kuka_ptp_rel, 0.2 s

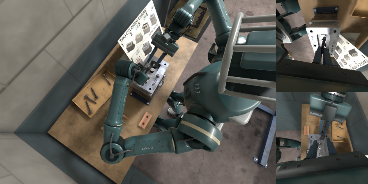R joints 113 39 -81 124 -72 58 -9, 345 21 352, 17 65 -74, 96 7 28, 30. L joints 90 43 -64 114 -65 91 151, 361 82 296, -13 -43 -90, 96 -27 -1, 8. Torso joints 354. Base. Camera 230 339 898, 17 -27 -95, -86 -52 -1

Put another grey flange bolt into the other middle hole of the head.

R: PTP_REL {A1 -0.16, A2 -0.41, A3 -0.24, A4 -0.29, A5 -0.36, A6 -0.18, A7 -0.21}
L: PTP_REL {A1 -0.04, A2 -0.05, A3 -0.04, A4 -0.05, A5 -0.07, A6 -0.02, A7 -0.03}
L: GRIP(0.5)
